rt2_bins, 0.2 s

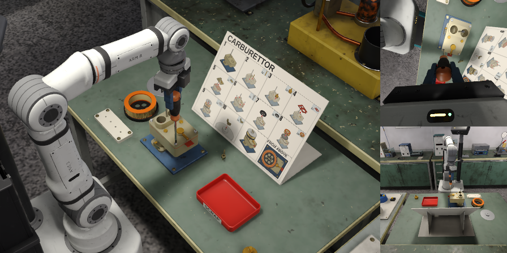R 382 41 282, 0 0 -100, 91 41 -1, 31. Base. Camera -184 -829 1292, 40 55 -73, 81 -58 0

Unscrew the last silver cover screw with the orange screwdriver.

0 129 128 128 128 129 40 255 128 128 128
